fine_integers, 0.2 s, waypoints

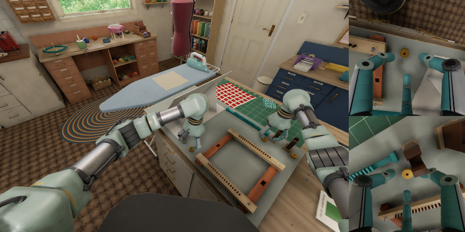R 604 -436 962, 0 0 -100, -99 16 0, 54, tips 0 -35 147, 30 17 146, -31 18 146. L 499 -33 985, 0 0 -100, 5 100 0, 55, tips 0 35 146, 31 -18 147, -30 -18 147. Base. Head 7 44. Camera 109 7 1541, 71 8 -70, 11 -99 0
60370,-43641,96174,-20291,23941,54,5395,0,-3451,14655,3043,1688,14625,-3091,1770,14642,49941,-3272,98533,-789,-31394,-57,5461,0,3528,14650,3054,-1812,14692,-3036,-1766,14695,0,0,0,1139,7753

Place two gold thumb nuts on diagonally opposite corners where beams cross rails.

60357,-43631,96100,-20289,23952,-19,5401,0,-3388,14632,3019,1656,14660,-3113,1770,14652,53462,-205,97738,-36,-31387,-75,5510,0,3509,14688,3066,-1813,14688,-3027,-1771,14694,1,24,1,1139,7753
